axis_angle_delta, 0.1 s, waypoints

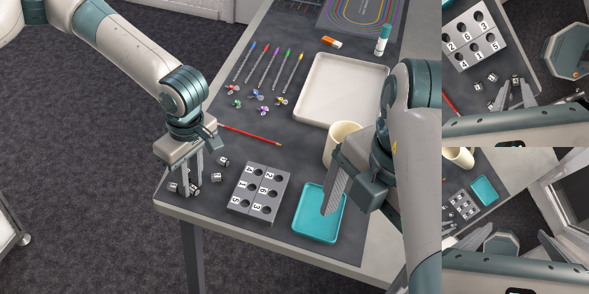R 686 -123 229, 0 0 -100, 0 -100 0, 128. L 579 229 15, -1 -1 -100, -93 -38 1, 27. Camera 386 -295 742, 31 60 -74, 89 -45 0

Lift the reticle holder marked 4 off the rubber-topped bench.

right position: 0.0 0.1 0.0; rotation: 0.53 -0.82 -0.20 0.1
left position: 0.0 0.0 0.0; gripper: 0.0
